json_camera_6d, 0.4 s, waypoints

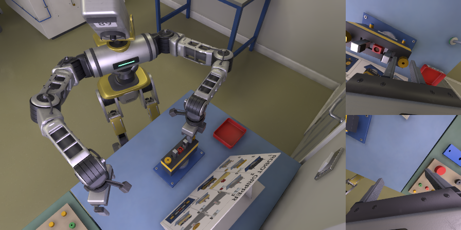R -213 264 760, 0 58 81, -1 81 -58, 110. L 81 88 954, 0 58 81, 51 -70 50, 35. Base. Camera 965, 0 -58 -81
{"right": {"position": [-0.213, 0.264, 0.760], "rotation": [1.000, 0.005, -0.005, -0.007, 0.814, -0.581], "gripper": 0.110}, "left": {"position": [0.081, 0.088, 0.954], "rotation": [-0.858, -0.416, 0.301, 0.514, -0.699, 0.498], "gripper": 0.035}, "base": [0.000, 0.000, 0.000]}

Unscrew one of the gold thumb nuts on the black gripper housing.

{"right": {"position": [-0.213, 0.264, 0.760], "rotation": [1.000, 0.005, -0.005, -0.007, 0.814, -0.581], "gripper": 0.110}, "left": {"position": [0.081, 0.088, 0.953], "rotation": [-0.910, 0.339, -0.239, -0.415, -0.742, 0.527], "gripper": 0.014}, "base": [-0.001, 0.000, 0.000]}
